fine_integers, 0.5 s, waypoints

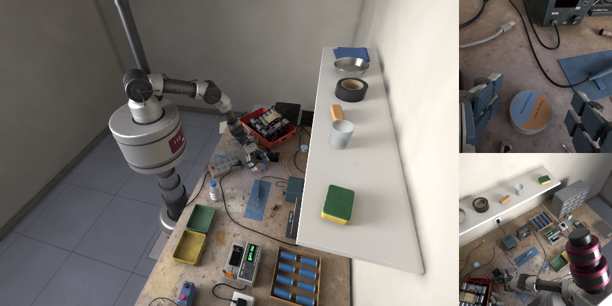R 548 207 47, 66 -37 -65, -48 -88 1, 90. Camera 780 -834 1179, -27 67 -69, 95 31 -8
54756,20747,4663,25980,-6600,11847,9004

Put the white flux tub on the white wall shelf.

54944,20730,3707,26061,-6561,11913,6728
